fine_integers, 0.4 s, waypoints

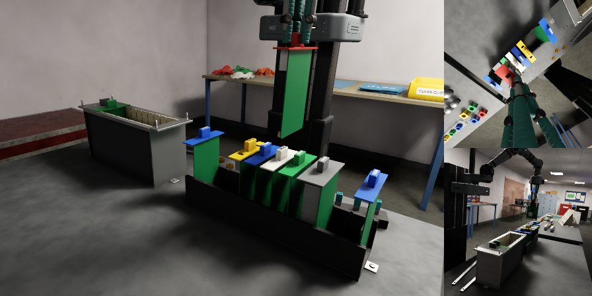R 552 240 415, 0 0 -100, 0 -100 0, 19. Base. Camera 1069 476 408, -74 -57 -36, -62 79 2
55220,24000,41466,31391,-22,47,1948,0,0,0

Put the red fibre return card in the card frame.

55118,8681,41566,31350,-21,-41,0,-3,6,3
